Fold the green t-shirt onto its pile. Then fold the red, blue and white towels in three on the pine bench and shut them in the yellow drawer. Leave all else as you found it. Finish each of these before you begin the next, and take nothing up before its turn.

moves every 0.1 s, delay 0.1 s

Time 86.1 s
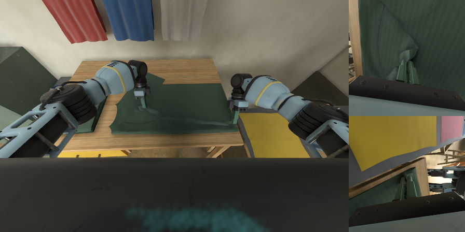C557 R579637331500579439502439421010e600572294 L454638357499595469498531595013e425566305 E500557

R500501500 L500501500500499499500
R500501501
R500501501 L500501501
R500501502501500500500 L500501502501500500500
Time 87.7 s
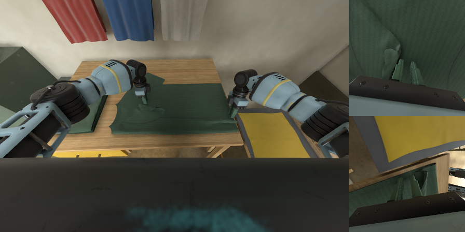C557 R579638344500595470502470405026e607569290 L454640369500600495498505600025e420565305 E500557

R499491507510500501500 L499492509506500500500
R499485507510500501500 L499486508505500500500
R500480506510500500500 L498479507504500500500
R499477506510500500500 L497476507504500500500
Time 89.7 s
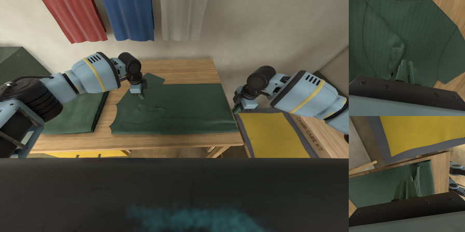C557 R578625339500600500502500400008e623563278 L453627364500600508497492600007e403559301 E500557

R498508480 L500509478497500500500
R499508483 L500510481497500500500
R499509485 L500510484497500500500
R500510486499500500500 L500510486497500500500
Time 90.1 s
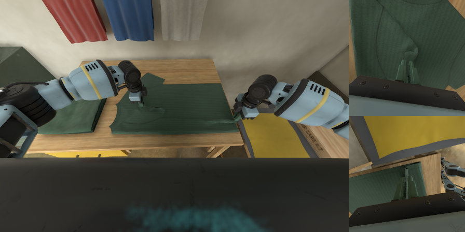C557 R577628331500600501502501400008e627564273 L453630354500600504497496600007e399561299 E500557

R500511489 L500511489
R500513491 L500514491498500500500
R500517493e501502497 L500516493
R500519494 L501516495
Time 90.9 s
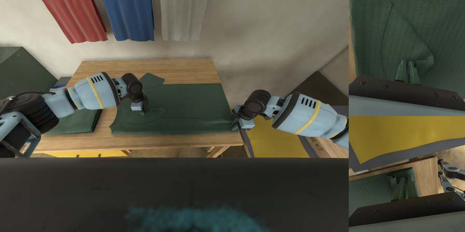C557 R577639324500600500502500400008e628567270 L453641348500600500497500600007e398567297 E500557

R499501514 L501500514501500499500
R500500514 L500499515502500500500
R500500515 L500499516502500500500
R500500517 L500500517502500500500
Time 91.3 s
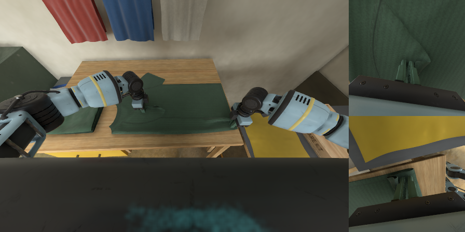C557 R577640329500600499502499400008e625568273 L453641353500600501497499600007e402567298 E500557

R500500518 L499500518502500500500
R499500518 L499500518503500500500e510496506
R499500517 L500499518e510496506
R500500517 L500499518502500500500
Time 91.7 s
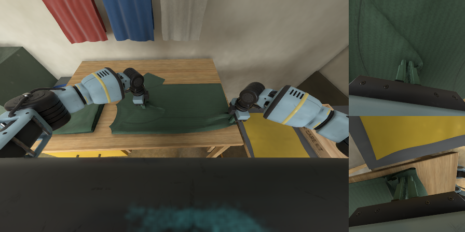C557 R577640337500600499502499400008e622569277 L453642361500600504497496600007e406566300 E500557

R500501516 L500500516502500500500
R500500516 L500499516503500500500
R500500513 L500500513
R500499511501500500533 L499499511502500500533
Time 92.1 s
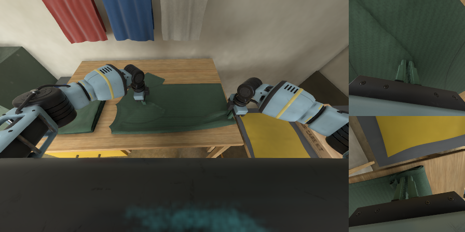C557 R577640343499600499502499400008e618569281 L453641368500600507497493600007e411566302 E500557

R500497509 L500497509502500500500
R500494508 L500493507
R502486506 L500486506
R503479505 L500479505
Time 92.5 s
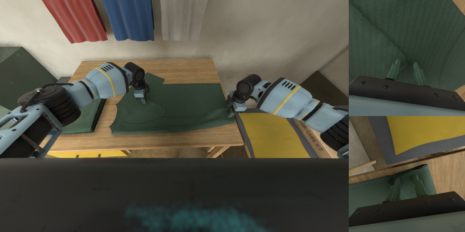C557 R576638347499600500502500400040e616569283 L453640372500600509497491600039e413565303 E500557

R503475504e503486503 L500475503
R503477502 L500476502
R502483501 L500483501
R501490500 L500491500
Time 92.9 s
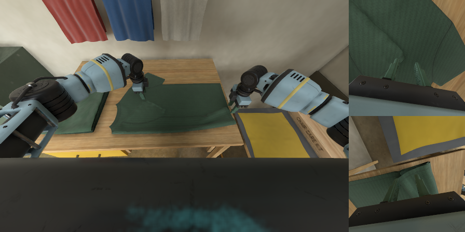C557 R578629349499600500502500400041e617564284 L453630374501600509497491600040e412561304 E500557

L500495501
R500498501
hold
hold
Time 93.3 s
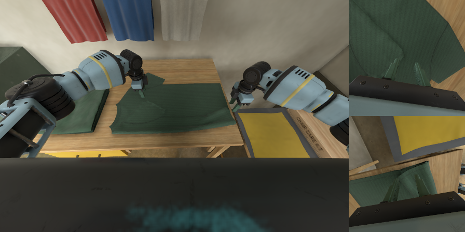C557 R578626349499600500502500400041e617563284 L453627374500600509497491600040e412559304 E500557

R500503495500500500469
R499507488
R498512480
R497514476
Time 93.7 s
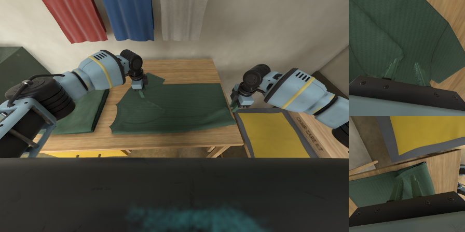C557 R578628346499600500502500400013e619564283 L453627374500600509497491600040e412559304 E500557

R497515477499500499500
R497515482
R498514488
R499513493
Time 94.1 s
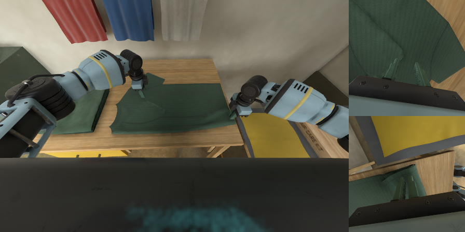C557 R576634337501600500502500400009e622566278 L453627374500600509497491600040e412560304 E500557

R499512497
R499511499
R500508499
R500505499
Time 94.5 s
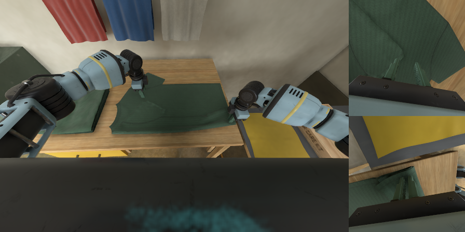C557 R576639336501600499502499400009e622568277 L453627374500600509497491600040e412560304 E500557

R500502500500500500497
hold
hold
R500500500500500500507
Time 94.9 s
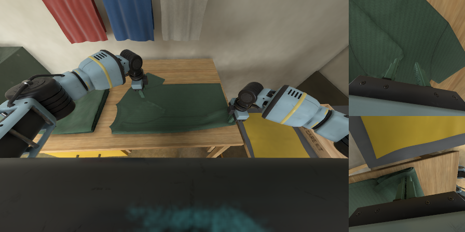C557 R576640336501600499502499400002e621569277 L453627374500600509497491600040e412560304 E500557

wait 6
R500501500
hold
hold
R500501500
hold
R500501499
R501501496
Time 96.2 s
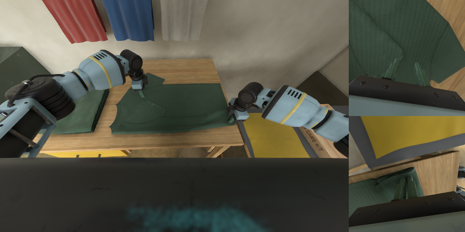C557 R576640336501600499502499400007e621569277 L453627374500600509497491600040e412560304 E500557

R501501493
R501501492
R501501490
R502501489
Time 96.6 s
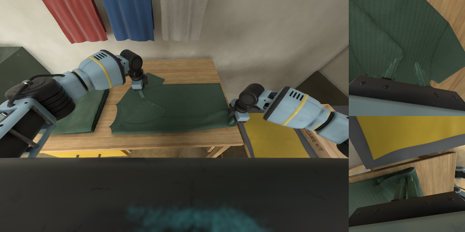C557 R576640334501600499502499400007e623569276 L453627374500600509497491600040e412560304 E500557

R502501488
R501501488
R501501488
R502501488
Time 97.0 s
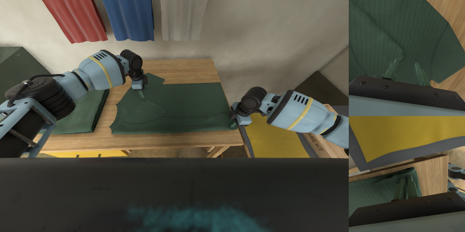C557 R577640329501600500502500400007e625568273 L453627374500600509497491600040e412560304 E500557

R502501489
R501501491
R501501494
R500501496
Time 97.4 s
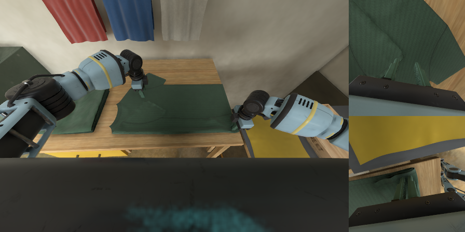C557 R578640325501600500502500400007e627568270 L453627374500600509497491600040e412560304 E500557

hold
hold
R501498500 L500500500500500500488
R501493500500500501500 L501501500
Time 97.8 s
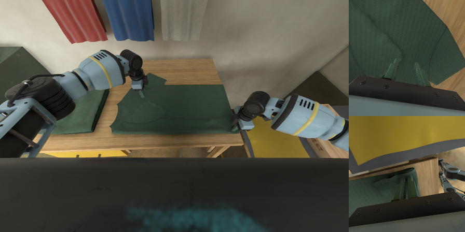C557 R578640324501600500502500400007e628568269 L453627374500600509497491600040e412560304 E500557

R500487501500501501500 L501502500499501500500
R500483503500502500521 L501503500498501500500
R500485505 L501504500498500500500
R500490507 L502504501498500500500
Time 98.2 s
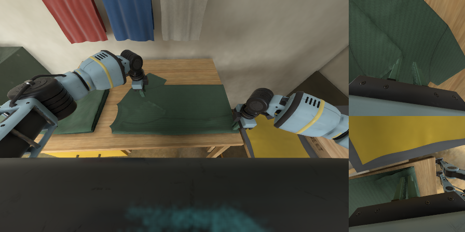C557 R578635324500600500501500400012e629566269 L453628374501600508498492600028e413560305 E500557

R500493511 L502503501498501501500
R501495515 L502503500498501501500
R502496519 L502504500498501500500
R502497523 L502504501497501500500
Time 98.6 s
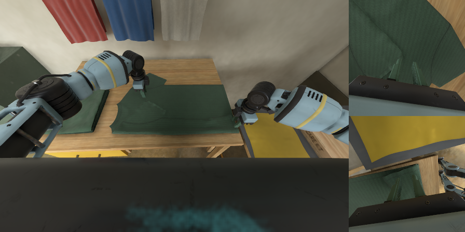C557 R578632328500600499501499400028e627565271 L454630374500600505499495600028e416560305 E500557

R502498526 L501503501
R502499527 L501503501498500500500
R502499522501500500500 L501503500
R502499515 L501502500
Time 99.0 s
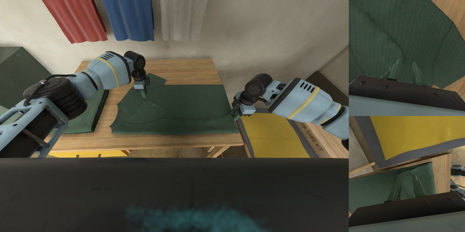C557 R579631339500600499501499400028e622566277 L454631374500600501500499600028e420561306 E500557

R501500507
R500500502
hold
hold
B503500500
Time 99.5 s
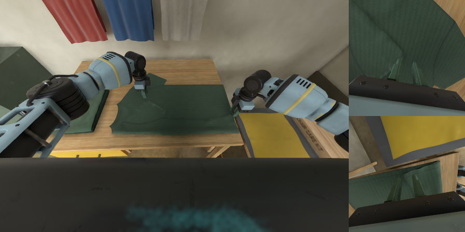C557 R579631343500600500501500400028e621566279 L455632374500600501500499600028e421561306 E500557

B512500500
B525500500
B539500500
B550500499
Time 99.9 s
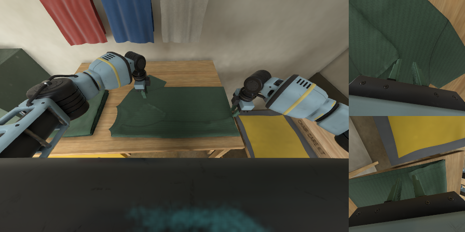C557 R579630344500600501501501400028e621566278 L455631375500600501500499600028e421561305 E500557

B557500499
B561500500
B563500500
B562500499
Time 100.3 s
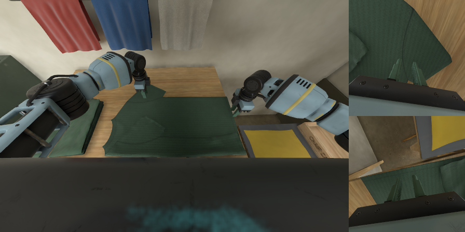C557 R579631343500600500501500400028e621566276 L455632374500600501500499600028e421561303 E500557

B558500499
B551500500
B541500500
B529500500
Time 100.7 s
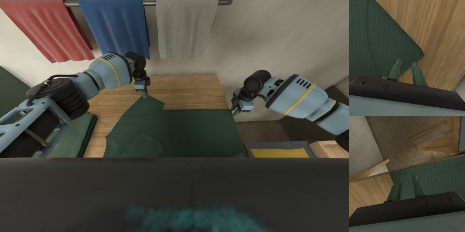C557 R579631343500600500501500400028e621566276 L455632374500600500500500600028e421561303 E500557

B516500500
hold
hold
hold
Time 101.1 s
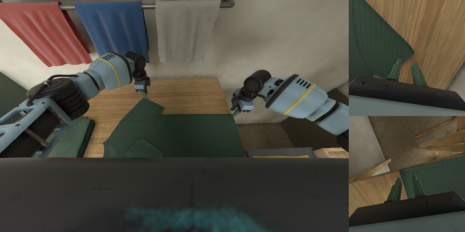C557 R579631343500600500501500400028e621566279 L455632374500600500500500600028e421561306 E500557

hold
hold
hold
hold
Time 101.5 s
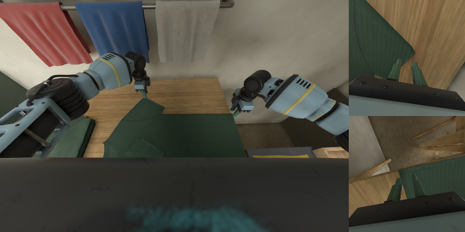C557 R579631343500600500501500400028e621566279 L455632374500600500500500600028e421561306 E500557

R499502499 L498502499
R499506500 L495506498
R498510500 L492510497
R498511499 L492512496
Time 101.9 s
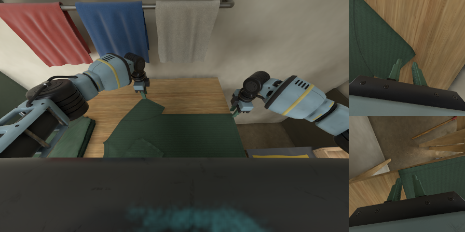C557 R579633343500600500500500400028e620567279 L453634373500600501500499600028e420562306 E500557

R498511499 L494512497
R500511500 L495511498
R500511500 L497511499499500500500
R500510500 L498511499
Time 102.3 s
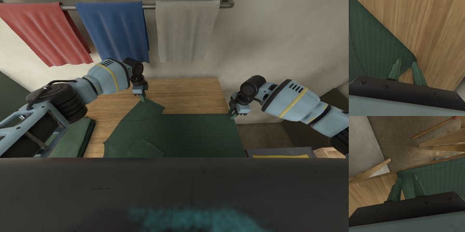C557 R579637343500600500500500400028e619569279 L450639372500600500500500600028e418564305 E500557

R500508500 L500508499
R500506500 L500506500
hold
hold
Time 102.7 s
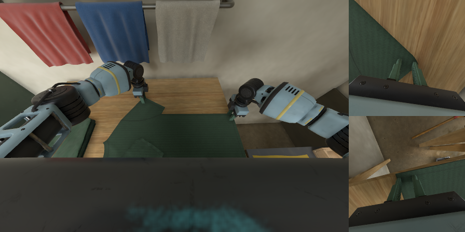C557 R578641343500600500500500400028e619570279 L450642372500600500500500600028e419566304 E500557

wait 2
R500501500 L500501500
R500503500 L500503500
R500504500 L500504500
R500504500 L500504500
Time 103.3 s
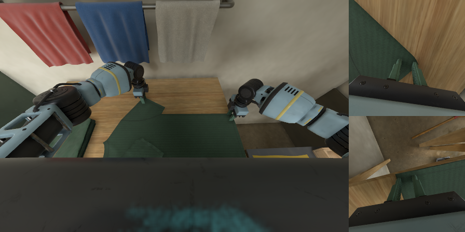C557 R578641343500600500500500400029e619571279 L450643372500600500500500600028e420567304 E500557

L500504500
L500504500
R500503500 L500505500
R500503500500500500492 L500504500500500500493
R500503499 L500504498
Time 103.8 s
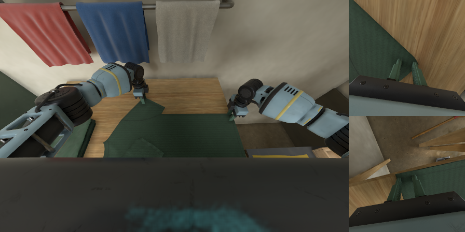C557 R578641343500600500500500400028e618571280 L450643372500600500500500600028e421567305 E500557

R500503497500500500490 L500504497500500500490
R500503497 L500504496
R500503497500500500495 L500504497500500500497
R500503497 L500504496
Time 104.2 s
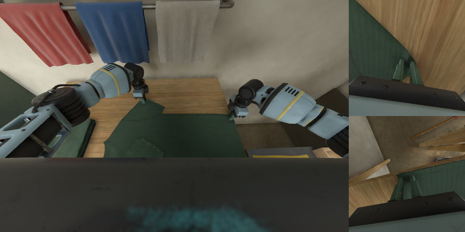C557 R578641342500600500500500400013e619571279 L450643371500600500500500600013e419567304 E500557

R500504497500500500496 L499504497499500500496
R500503497 L499504497
R500503497500500500497 L499504497500500501497
R501504497 L499504496
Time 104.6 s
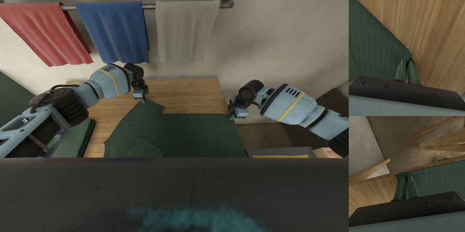C557 R578641341500600500501501400002e620571278 L451643370501600500500500600003e418567304 E500557

R501503497 L499504497
L500503498499500500500
L500504498
R500504498
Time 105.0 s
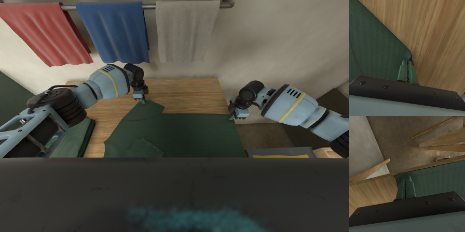C557 R578641340500600501501501400000e620571278 L450643370500600501500499600002e416567303 E500557

hold
R500503498
hold
L500503498
hold
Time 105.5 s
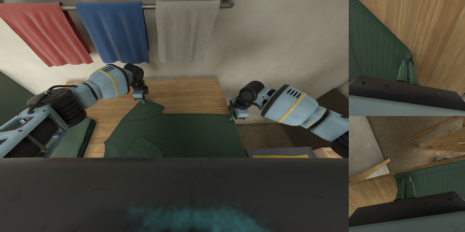C557 R578641340500600501501501400000e620571278 L450643370500600501500499600002e416568303 E500557

hold
L499504499
hold
R501504499
hold
hold
hold
hold
R500503499
hold
hold
hold
R501504499
hold
hold
hold
R500503499
hold
hold
R501504499
hold
hold
hold
hold
hold
R500503499
hold
hold
R501504499
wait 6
R500503499
hold
hold
R501504500
hold
hold
R500503499
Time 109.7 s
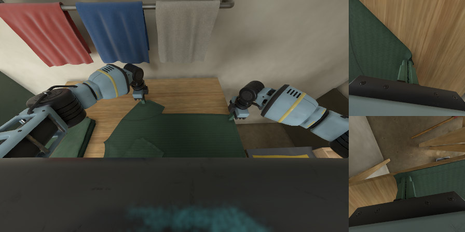C557 R578641340500600501501501400000e620571278 L450643369500600500500500600002e416568303 E500557

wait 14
R501500500
R501497499499500500540
R500496499
hold
R499499500
